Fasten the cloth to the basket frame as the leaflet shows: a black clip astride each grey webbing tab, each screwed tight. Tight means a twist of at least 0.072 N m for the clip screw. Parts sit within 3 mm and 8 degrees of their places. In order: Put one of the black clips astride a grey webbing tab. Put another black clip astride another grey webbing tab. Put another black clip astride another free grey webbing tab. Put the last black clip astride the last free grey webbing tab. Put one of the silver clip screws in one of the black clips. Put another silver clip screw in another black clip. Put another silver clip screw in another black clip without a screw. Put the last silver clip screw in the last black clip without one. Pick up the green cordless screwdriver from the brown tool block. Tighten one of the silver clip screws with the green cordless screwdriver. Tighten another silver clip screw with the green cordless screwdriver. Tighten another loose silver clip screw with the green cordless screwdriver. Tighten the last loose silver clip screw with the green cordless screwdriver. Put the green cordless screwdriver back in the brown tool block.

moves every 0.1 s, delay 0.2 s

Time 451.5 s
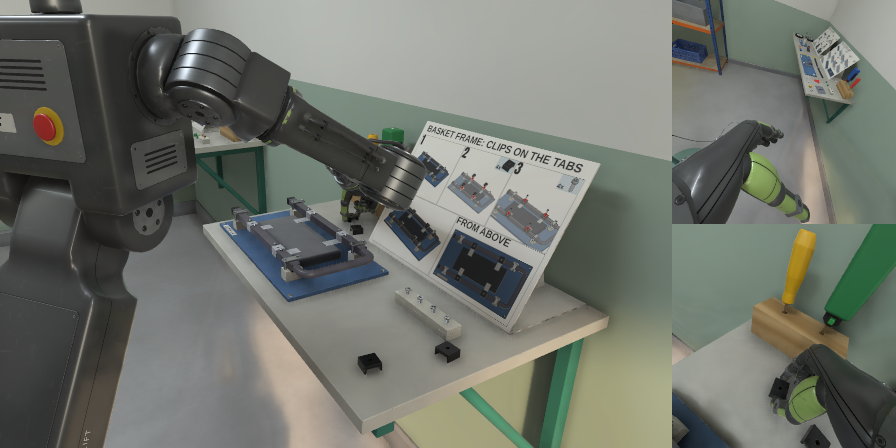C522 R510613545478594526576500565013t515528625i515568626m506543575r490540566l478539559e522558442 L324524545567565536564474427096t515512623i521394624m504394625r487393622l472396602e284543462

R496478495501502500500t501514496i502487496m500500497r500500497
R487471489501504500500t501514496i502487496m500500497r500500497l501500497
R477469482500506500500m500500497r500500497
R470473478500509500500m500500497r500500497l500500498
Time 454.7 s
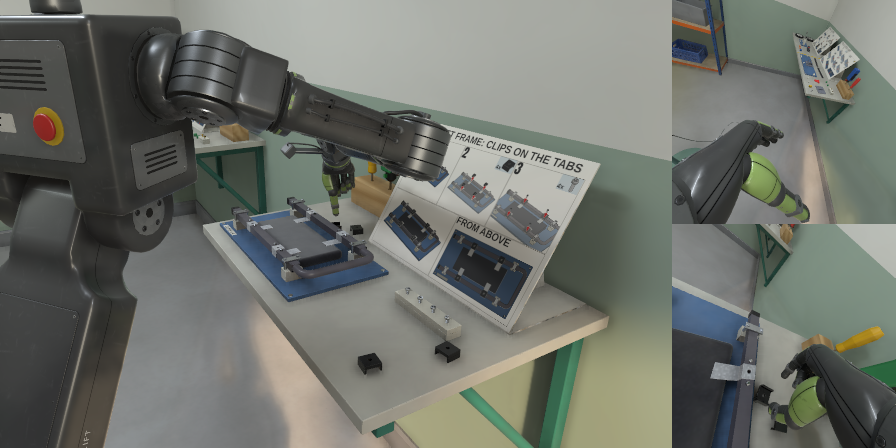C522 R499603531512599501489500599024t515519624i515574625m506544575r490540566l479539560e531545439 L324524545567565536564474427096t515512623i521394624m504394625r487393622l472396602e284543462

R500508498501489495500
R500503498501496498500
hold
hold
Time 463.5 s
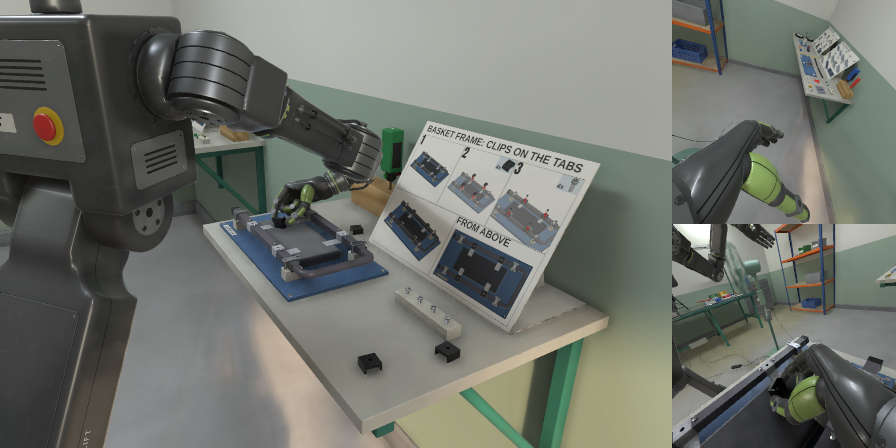C522 R469604516454562437416491553012t517529624i516566625m507545563r490543556l478542551e507553467 L324524545567565536564474427096t515512623i521394624m504394625r487393622l472396602e284543462

Rt500497500i500504500
Rt500492500i500507500m500500502r500499501l500499501
Rm500499506r500499502
Rt499495500i499503500m500498507r500498506l501498505
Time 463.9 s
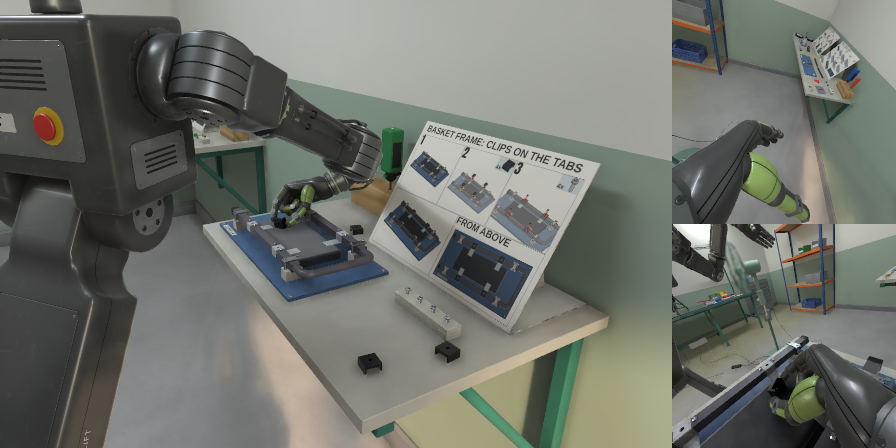C522 R469604516454562437416491553016t516526625i516569625m507545563r490543556l478542551e507553467 L324524545567565536564474427096t515512623i521394624m504394625r487393622l472396602e284543462

Rm500499507r500499504l501499504
Rm500500505l501498504
Rm500501504r500498503l500499503
Rr500498503
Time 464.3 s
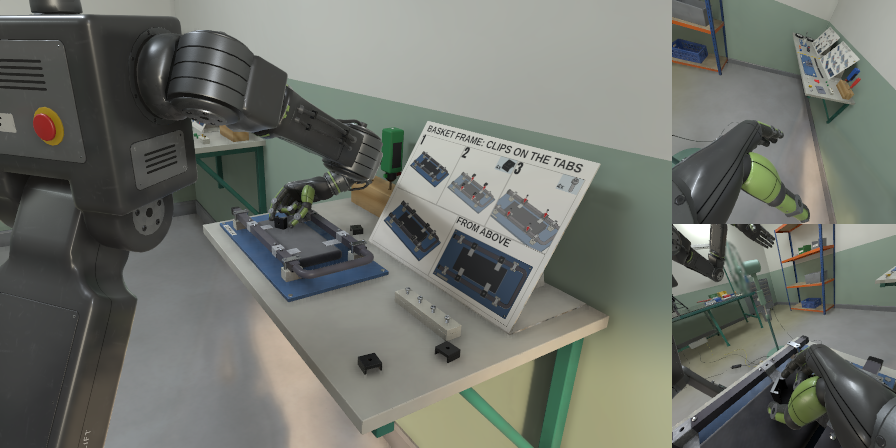C522 R469604516454562437416491553024t516520625i515574625m507543571r490541561l479540555e507553467 L324524545567565536564474427096t515512623i521394624m504394625r487393622l472396602e284543462

Rr500499503
Rl500500501
R501498498502500499500t499498500i500502500r500501501l500500501
R500497497508500495500r500501501
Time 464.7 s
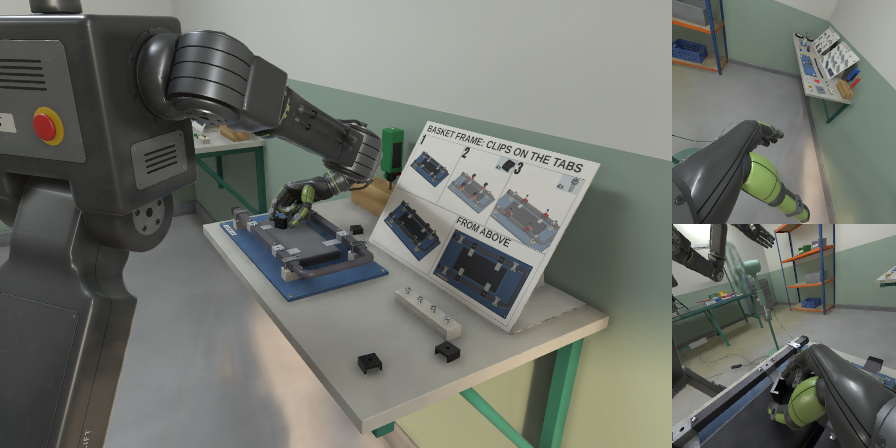C522 R469604516454562437416491553025t515519625i515574625m507544574r490539564l478539558e507553467 L324524545567565536564474427096t515512623i521394624m504394625r487393622l472396602e284543462

R499496497512501491500r500501501l501501501
R499496496514502490500t500499500
R499496496514502490500
R499497496514501490500
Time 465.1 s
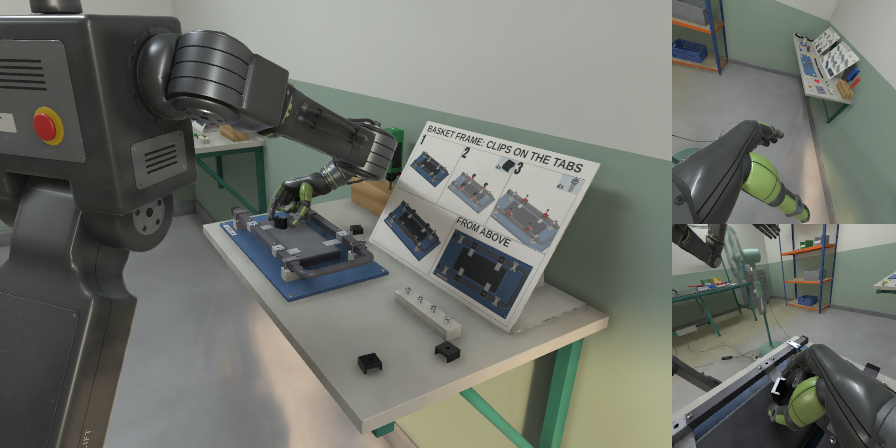C522 R469604516461576448415493553027t515518625i515576625m507544574r490540566l479539559e516551460 L324524545567565536564474427096t515512623i521394624m504394625r487393622l472396602e284543462

R498497497514501490500
R498497497514501490500
R498497496514501490500e515489485
R499497496514502490500
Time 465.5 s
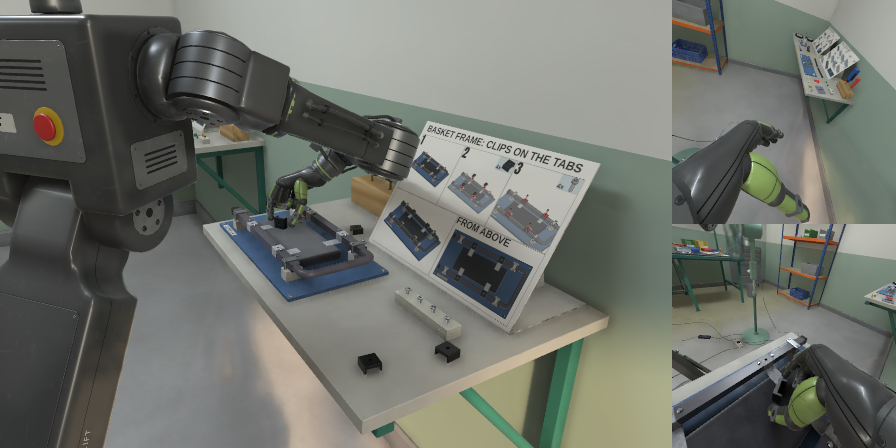C522 R468604516471588463415495553028t515517625i515576625m507544574r490540566l479539560e521549454 L324524545567565536564474427096t515512623i521394624m504394625r487393622l472396602e284543462

R499497496514502490500
R499498496514501490500
R499499497514501490500
R499499497513501490500
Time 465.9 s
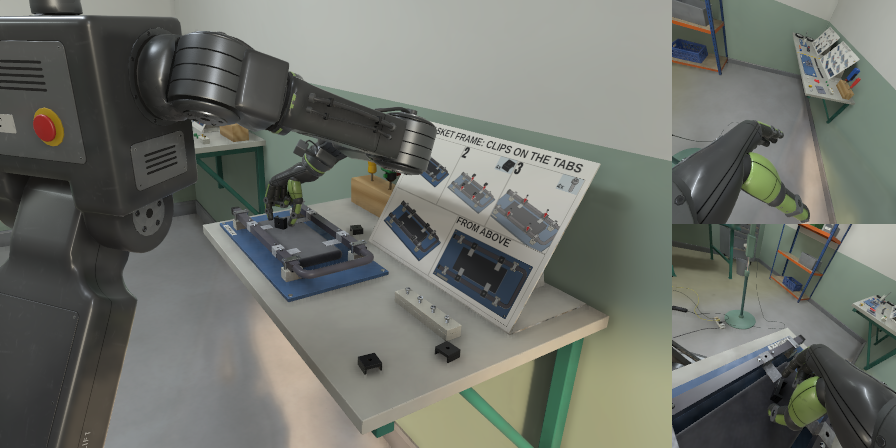C522 R468603515487598485416497554028t515517625i515576625m507544574r490540566l479539560e528544446 L324524545567565536564474427096t515512623i521394624m504394625r487393622l472396602e284543462

R498499496514501490500
R499500496514501490500
R499500496514501490500
R499500496514501490500
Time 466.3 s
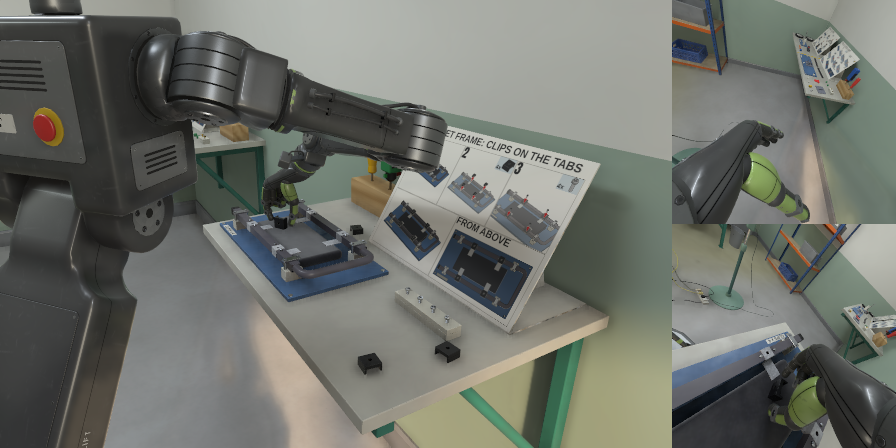C522 R468603515502600506416499554028t515517625i515576625m507544574r490540566l479539560e531542441 L323524545567565536564474427096t515512623i521394624m504394625r487393622l472396602e284543462

R498500496514501490500
R499501496514501490500
R499501497512501491500
hold
